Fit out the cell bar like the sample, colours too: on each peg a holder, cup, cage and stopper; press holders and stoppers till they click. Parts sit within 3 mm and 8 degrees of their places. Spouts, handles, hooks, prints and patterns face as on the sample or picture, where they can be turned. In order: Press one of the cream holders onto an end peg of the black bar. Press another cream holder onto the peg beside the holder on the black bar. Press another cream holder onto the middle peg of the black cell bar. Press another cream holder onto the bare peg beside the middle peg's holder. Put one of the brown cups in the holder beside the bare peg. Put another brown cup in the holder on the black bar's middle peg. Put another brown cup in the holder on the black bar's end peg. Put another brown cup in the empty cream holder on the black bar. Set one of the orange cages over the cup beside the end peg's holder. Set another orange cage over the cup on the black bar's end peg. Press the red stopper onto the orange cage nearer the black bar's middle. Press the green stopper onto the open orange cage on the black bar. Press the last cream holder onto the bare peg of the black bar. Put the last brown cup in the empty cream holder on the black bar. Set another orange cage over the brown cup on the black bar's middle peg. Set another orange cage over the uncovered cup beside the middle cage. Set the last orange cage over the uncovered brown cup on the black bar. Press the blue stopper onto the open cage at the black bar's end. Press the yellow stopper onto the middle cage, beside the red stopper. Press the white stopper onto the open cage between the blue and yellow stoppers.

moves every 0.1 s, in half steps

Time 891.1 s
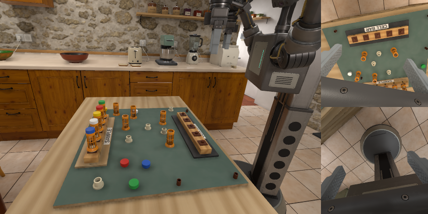C522 R591511503500600500523500597110e618430564 L545511406500600500478500403110e602439378

hold
B501500495
B505500483
B509500466
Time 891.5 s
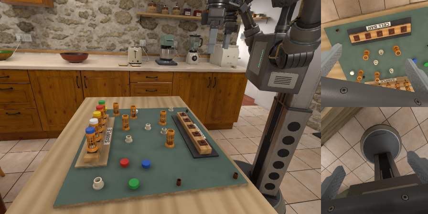C522 R591510505500600500526500597110e618430565 L542510410500600500475500403110e599439379

L495500506 B513499451
R497502508 L494500508 B516499439
B518499434
L499500504 B519499433
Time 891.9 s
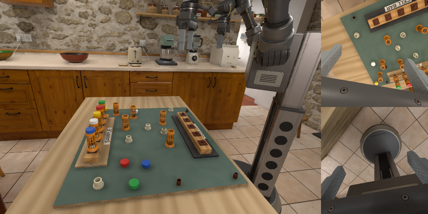C522 R588511522500600500543500590110e626430574 L522511438500600500457500410110e576439395

R503498500 B518499434
B515499442
B512499455
R502498497 L503498495 B509500470
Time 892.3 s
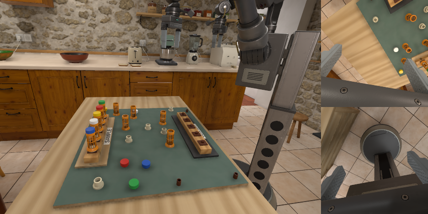C522 R589511537500600500557500582110e635430583 L510511464500600500443500418110e554439415

B504500487
R500500493 L503498492
hold
L502500497
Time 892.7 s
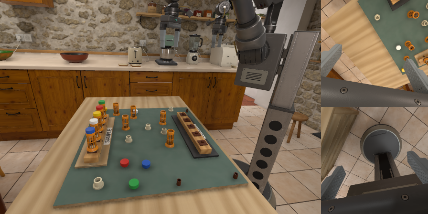C522 R589511537500600500558500582110e636430584 L510510465500600500442500418110e552439417

hold
R499500504
hold
hold
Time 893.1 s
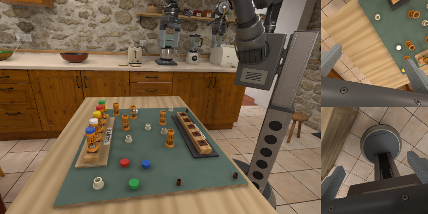C522 R589511537500600500558500582110e636430584 L510511465500600500442500418110e552439417

hold
R500504500 L500504500
R499516502e500516500 L499516502e500516500
R499534502e500534500 L500532500e500534500
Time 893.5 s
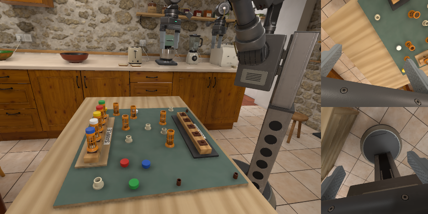C522 R589513537500600500558500582110e636431584 L510513465500600500442500418110e551440417

R500544500e500544500 L500544500e500544500
R501546498e499544502 L500546500e498544499
R501542498e500542500 L502542501e500542500
R502528501e504534498 L502528501e503532502
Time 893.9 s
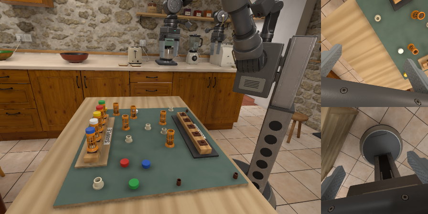C522 R589523537500600500558500582110e636440584 L510523465500600500442500418110e551450417

hold
R502500501
hold
hold
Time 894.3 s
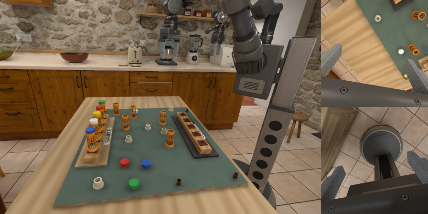C522 R589523537500600500558500582110e636442584 L510523465500600500442500418110e552452417

hold
L501516498500500500460e502500497
R500500500 L505534496500502500460e501504491
L509560491500504500460e488520479
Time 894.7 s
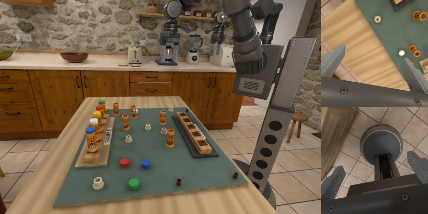C522 R589523537500600500558500582110e636442584 L510528465500600500442500419092e552452417

L511584488500504500460
L511604488500504500460
L511610488502504501468
L512610487501504498500
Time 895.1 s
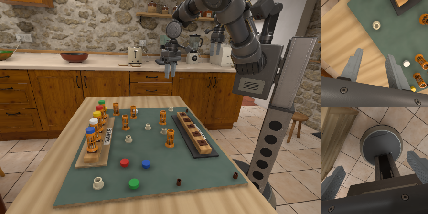C522 R589523537500600500558500582110e636442584 L513550462500600500439500421038e545461410

L514610488500504500500
L514610488500504500500
L513608489502506501500
L511598488
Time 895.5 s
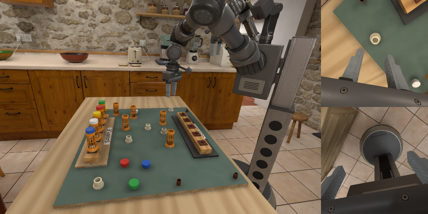C522 R589523537500600500558500582110e636442584 L515573459500600500436500423038e536473408

L509576491500504500500
L506554495500502500500
L504532498
L501514498
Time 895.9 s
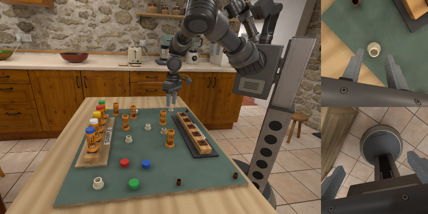C522 R589523537500600500558500582110e636442584 L516583458500600500436500423038e531480409

L501504498
hold
hold
L502514501
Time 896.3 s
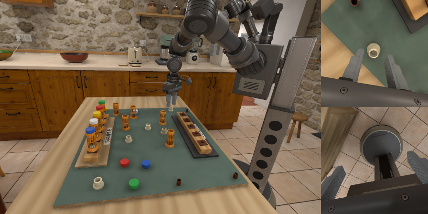C522 R589523537500600500558500582110e636442584 L516584458500600500436500423038e531481408

L502528501
L502530501
L500524500
L500514500
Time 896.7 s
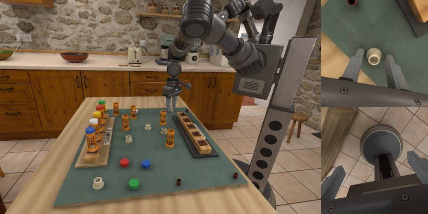C522 R589523537500600500558500582110e636442584 L517590458500600500436500423038e528484410

L502504501
hold
hold
L500500500500500500462
hold
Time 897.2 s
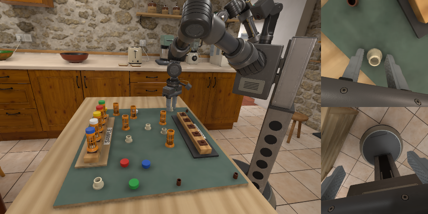C522 R589523537500600500558500582110e636442584 L517590458500600500436500423038e528484410

hold
hold
hold
hold
L500496500
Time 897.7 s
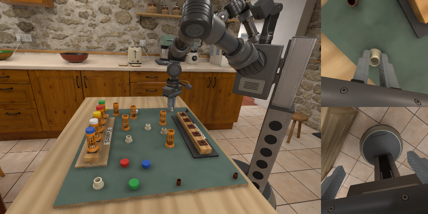C522 R589523537500600500558500582110e636442584 L517590458500600500436500423017e528484410

L502486497
L505474489
L517462463
L527456438
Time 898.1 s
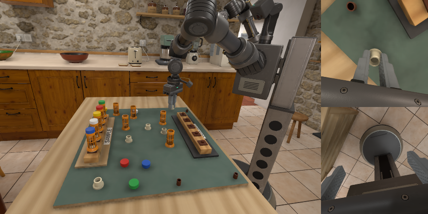C522 R589523537500600500558500582110e636442584 L517586457500600500436500423017e532482405

L532462425
L533470423
L531478426e562518427
L530482431e567486447
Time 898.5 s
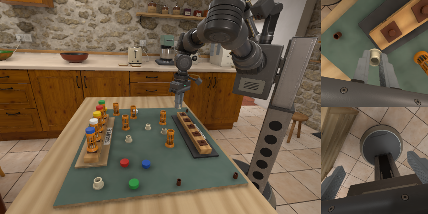C522 R589523537500600500558500582110e636442584 L525578439500600501436501423017e545487386

L526490443e559472466
L520500462e537486480
L510506480
hold
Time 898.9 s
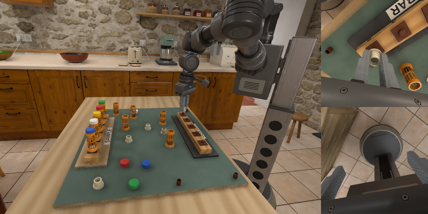C522 R589523537500600500558500582110e636442584 L529578431500600500436500423017e554484380

hold
hold
hold
hold
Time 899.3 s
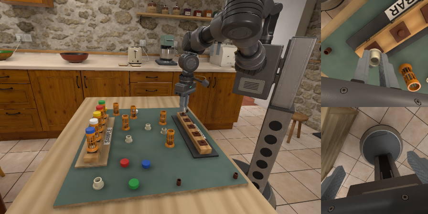C522 R589523537500600500558500582110e636442584 L529578431500600500436500423017e554484380

L502508501
L502516501
L502518501
L501518498
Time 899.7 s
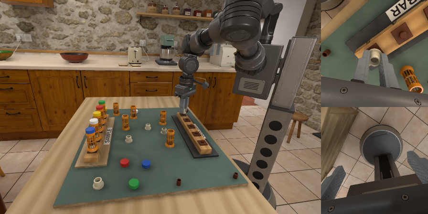C522 R589523537500600500558500582110e636442584 L529581431500600500436500423017e553486380

L503520500
L500524500
L500530500
L500530500
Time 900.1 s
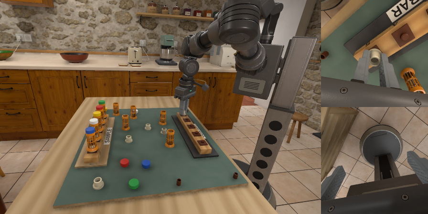C522 R589523537500600500558500582110e636442584 L529582431499600500436500423017e552488380

L500530500
L500528500
L500514500
L500502500
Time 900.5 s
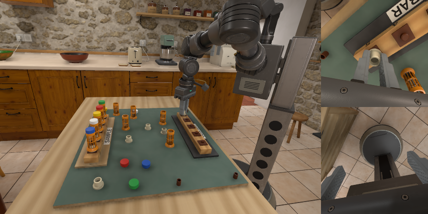C522 R589523537500600500558500582110e636443584 L529582431500600500436500423017e552488380

L500500500
L500498500
hold
hold
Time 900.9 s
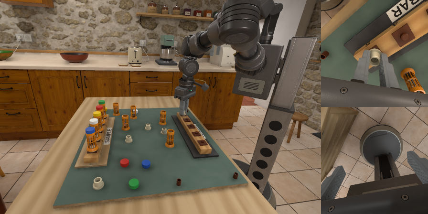C522 R589523537500600500558500582110e636443583 L529582431500600500436500423017e552488380

L500498500500500500521
hold
hold
hold
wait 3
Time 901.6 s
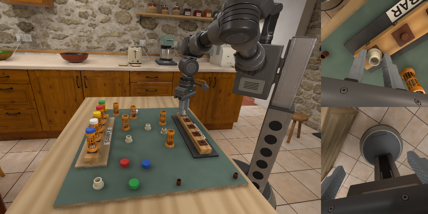C522 R589523537500600500558500582110e636442584 L529582431500600500436500423036e552488380

hold
L502498501
L502488501
L497474498
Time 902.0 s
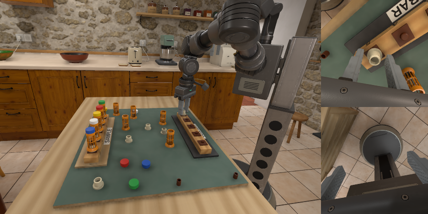C522 R589523537500600500558500582110e636442584 L529581431500600500436500423038e553487380

L481464489
L460460476
L434464462
L413470450
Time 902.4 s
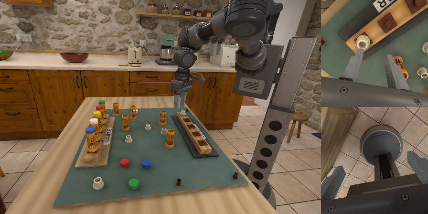C522 R589523537500600500558500582110e636442584 L521573426500600500436500423038e556482380

L403480443
L402492442
L403510443
L406528445
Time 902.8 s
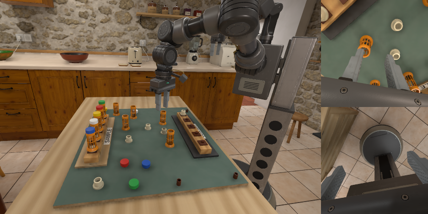C522 R589523537500600500558500582110e636442584 L501571414500600501436501423038e551483384

L427548458
L451560469
L476552485
L492534494
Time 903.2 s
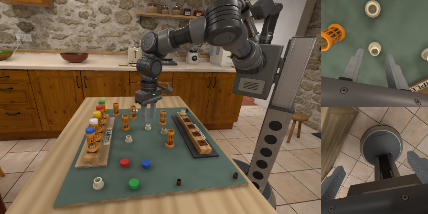C522 R588523537500600500558500582110e636442584 L489582407501600500436501423038e543489387

hold
L502504501
hold
hold
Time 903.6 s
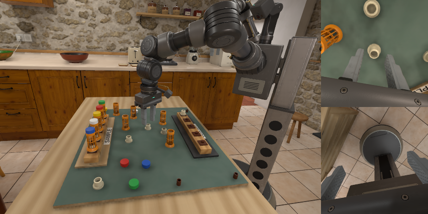C522 R589523537500600500558500582110e636442584 L489584407500600500436500423038e543491386

L499514502
L499528502
L500532503
L500526500
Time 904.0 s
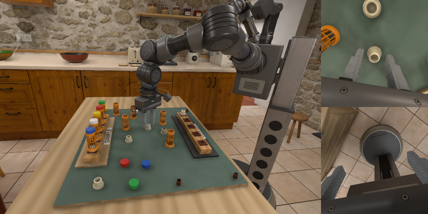C522 R589523537500600500558500582110e636442584 L489588407500600500436500423038e542494386

L500514500
hold
hold
hold
hold
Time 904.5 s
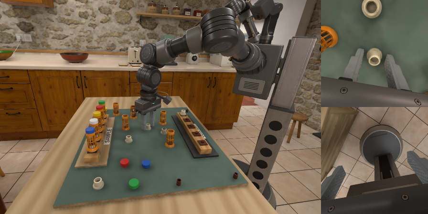C522 R589523537500600500558500582110e636442584 L489590407500600500436500423038e541495386

L500500500500500500462
hold
L502500501
hold
